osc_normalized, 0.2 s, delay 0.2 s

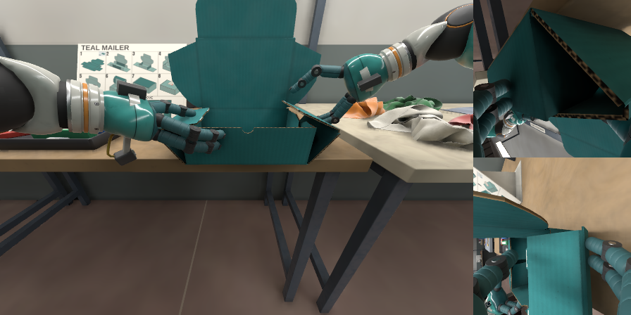R 590 -168 894, 37 76 -53, 1 -57 -82, 78, tips 0 -48 146, 12 45 147, -12 50 147. L 489 69 875, 63 -71 -31, 78 58 26, 92, tips 0 55 145, 12 -54 147, -12 -54 146. Base. Head 0 28. Camera 190 0 963, 88 0 -47, 0 -100 0

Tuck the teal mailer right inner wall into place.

[0.001, 0.028, -0.018, 0.000, 0.000, 0.000, 0.07, 0.000, 0.116, -0.006, 0.000, -0.044, -0.006, 0.000, -0.087, -0.003, 0.000, 0.000, 0.000, 0.000, 0.000, 0.000, -0.39, 0.000, 0.000, 0.000, 0.000, 0.000, 0.000, 0.000, 0.000, 0.000, 0.000, 0.000, 0.000, 0.000, 0.000]
